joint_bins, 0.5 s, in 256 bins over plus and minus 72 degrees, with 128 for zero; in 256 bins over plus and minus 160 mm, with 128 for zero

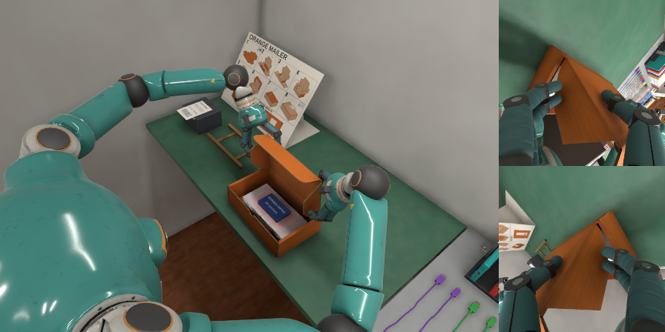R joints 75 45 -28 86 -94 87 -9, 579 -90 157, 9 57 -82, -54 -66 -52, 58, tips 0 -38 146, 12 37 147, -12 38 147. L joints 85 59 -51 84 -74 73 -20, 583 126 159, 7 -58 -81, 50 -69 53, 59, tips 0 38 146, 12 -37 147, -12 -39 147. Torso joints 435. Base. Camera 84 -443 840, 43 57 -70, 81 -59 2

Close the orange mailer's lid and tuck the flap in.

113 126 136 134 136 120 90 119 128 127 127 128 128 128 128 127 127 109 128 139 132 139 121 82 117 128 128 128 128 128 128 128 128 128 128 128 128 128
